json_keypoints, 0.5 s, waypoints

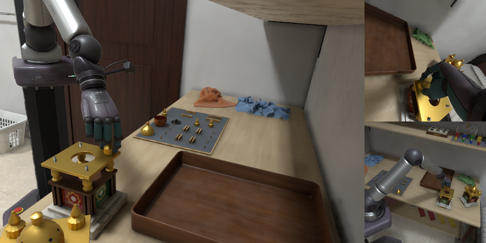R 706 59 174, 1 0 -100, 100 0 1, 4, tips 5 34 124, 26 60 125, 7 45 70, -10 42 62, -21 41 55. Camera 1263 -113 472, -77 52 -37, 53 84 8
{"arm": {"points": [704.7, 59.2, 294.1, 693.8, 59.0, 174.0, 717.4, 58.9, 174.1], "thumb": [5.2, 34.0, 124.5], "index": [26.3, 60.3, 125.4], "middle": [6.5, 44.8, 69.7], "ring": [-9.9, 42.0, 61.7], "little": [-21.3, 40.5, 55.4]}}

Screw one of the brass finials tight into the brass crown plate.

{"arm": {"points": [704.6, 59.4, 293.9, 695.4, 59.2, 173.8, 715.4, 59.1, 174.0], "thumb": [19.5, 43.4, 120.4], "index": [16.9, 51.0, 121.4], "middle": [6.5, 44.8, 68.9], "ring": [-10.0, 42.0, 61.9], "little": [-21.0, 40.6, 55.4]}}
